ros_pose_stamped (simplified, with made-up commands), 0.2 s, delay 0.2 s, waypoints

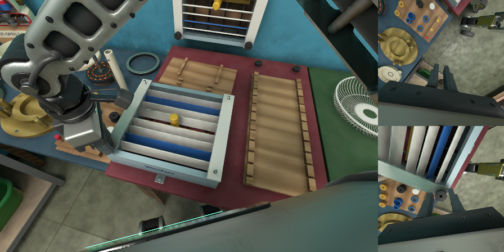R 327 130 92, 0 0 -100, -99 -16 0, 37. L 340 349 277, 0 0 -100, -100 0 0, 13. Base. Head -13 57. Camera 108 -16 442, 52 -12 -84, -23 -97 0
right_pose: {position: {x: 0.3272, y: 0.1302, z: 0.0922}, orientation: {x: -0.762, y: 0.648, z: 0.000, w: 0.000}}
right_gripper: {position: 0.0368}
left_pose: {position: {x: 0.3401, y: 0.3492, z: 0.2774}, orientation: {x: -0.707, y: 0.708, z: 0.000, w: 0.001}}
left_gripper: {position: 0.0127}
base: {forward: 0.0000, left: 0.0000, turn_left: 0.000}
head: {pan: -0.231, tilt: 1.002}

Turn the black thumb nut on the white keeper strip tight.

right_pose: {position: {x: 0.3272, y: 0.1302, z: 0.0902}, orientation: {x: -0.957, y: 0.290, z: 0.000, w: 0.000}}
left_pose: {position: {x: 0.3402, y: 0.3492, z: 0.2772}, orientation: {x: -0.706, y: 0.708, z: 0.003, w: -0.005}}
base: {forward: 0.0000, left: -0.0001, turn_left: 0.000}
